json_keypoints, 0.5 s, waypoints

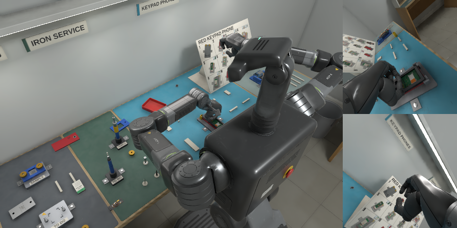R 479 -399 1089, 52 -20 -83, 85 7 52, 4, tips 18 34 106, 18 61 108, 7 44 74, -10 40 66, -21 39 59. L 353 -234 826, 0 -1 -100, -1 100 -1, 0, tips 17 -39 105, 20 -50 106, 6 -45 63, -10 -43 56, -22 -42 51. Base. Camera -195 475 1743, 55 -44 -71, -63 -78 1
{"right": {"points": [416.1, -375.1, 1188.1, 468.9, -399.9, 1082.6, 488.9, -398.3, 1094.9], "thumb": [17.6, 33.6, 106.2], "index": [18.0, 60.7, 107.8], "middle": [6.6, 43.6, 74.2], "ring": [-10.0, 40.1, 65.9], "little": [-21.3, 39.1, 59.4]}, "left": {"points": [353.4, -232.6, 945.8, 353.3, -223.9, 825.7, 353.6, -243.9, 825.9], "thumb": [17.3, -39.3, 104.7], "index": [19.9, -49.8, 105.6], "middle": [6.3, -44.7, 62.8], "ring": [-10.1, -43.3, 55.8], "little": [-21.9, -41.8, 51.2]}, "base": [0.0, 0.0, 0.000]}

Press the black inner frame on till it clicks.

{"right": {"points": [416.8, -375.2, 1188.2, 469.5, -400.1, 1082.7, 489.6, -398.4, 1095.0], "thumb": [17.6, 32.9, 106.2], "index": [17.7, 60.5, 107.7], "middle": [6.6, 43.7, 74.4], "ring": [-10.0, 40.0, 65.5], "little": [-21.1, 39.1, 59.1]}, "left": {"points": [353.3, -230.8, 942.2, 353.1, -220.4, 822.2, 353.5, -240.9, 822.2], "thumb": [18.2, -46.1, 102.9], "index": [20.6, -44.5, 103.8], "middle": [6.3, -44.4, 63.4], "ring": [-10.0, -42.9, 55.7], "little": [-21.5, -41.8, 51.2]}, "base": [0.1, 0.1, 0.000]}
